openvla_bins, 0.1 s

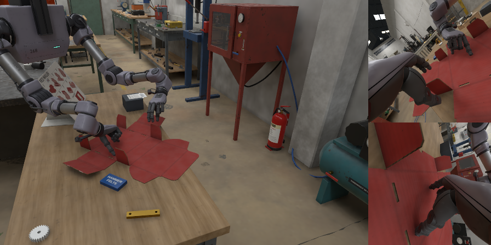R -319 112 1209, 50 76 42, 0 -48 88, 73, tips 15 -12 122, 26 108 123, 5 43 74, -11 40 66, -27 38 59. L -150 -16 1292, -1 100 3, 24 -3 97, 78, tips 15 -3 124, 25 -95 126, 5 -97 125, -11 -40 66, -27 -38 59. Base. Camera 1447, 1 -89 -45

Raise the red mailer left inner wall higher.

128 128 128 128 128 128 182 128 128 128 128 128 128 128 128 128 128 128 128 128 128 128 128 123 138 122 129 131 164 128 129 128 128 131 128 128 131 128 128 128 128 128 128 128 128 128 128
